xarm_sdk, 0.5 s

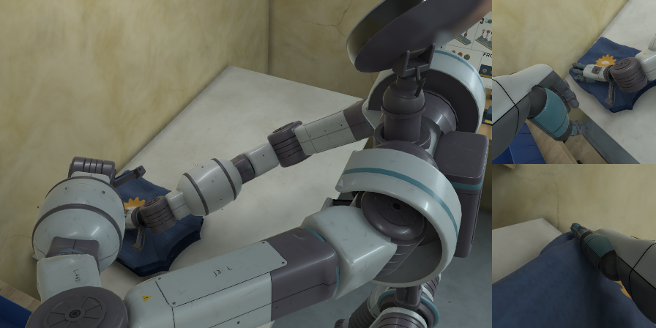R 799 62 801, 36 -4 -93, 93 8 36, 34, tips 72 128 92, 37 174 124, 6 189 126. L 623 222 1085, -15 7 -99, -89 41 17, 28, tips 21 -34 153, 30 -82 155, 6 -82 155. Base. Camera -29 789 1989, 33 -68 -66, -90 -43 -1
right.set_servo_cartesian([799.5, 61.9, 801.2, 159.0, 3.8, 93.2])
right.set_gripper_position(240)
right.move_thumb(72.0, 127.8, 91.5)
right.move_index(37.1, 174.2, 123.6)
right.move_middle(6.0, 189.4, 125.8)
left.set_servo_cartesian([622.9, 222.0, 1085.3, 170.4, -0.2, -114.8])
left.set_gripper_position(199)
left.move_thumb(21.1, -33.9, 153.5)
left.move_index(29.6, -82.1, 154.8)
left.move_middle(5.7, -82.1, 154.6)
base.move(0.0, 0.0, 0.0)

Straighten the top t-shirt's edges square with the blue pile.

right.set_servo_cartesian([799.6, 61.9, 791.8, 159.1, 3.8, 93.2])
right.set_gripper_position(236)
right.move_thumb(72.7, 128.1, 91.5)
right.move_index(37.5, 178.4, 118.2)
left.set_servo_cartesian([622.9, 222.1, 1085.4, 170.4, -0.2, -114.8])
left.set_gripper_position(197)
left.move_thumb(21.2, -33.4, 153.8)
left.move_index(29.8, -82.4, 154.8)
left.move_middle(5.7, -81.9, 154.5)
